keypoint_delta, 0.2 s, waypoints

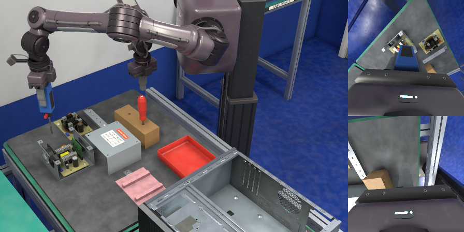R -107 1080 1601, 0 100 0, 79 0 62, 0. L -415 927 1299, 0 100 0, 12 0 99, 42. Base. Camera 1183, 1 61 79, 100 -2 0

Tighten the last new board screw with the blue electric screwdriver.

R500500500497500497504500502 L500525498500501489502501509 B500500500
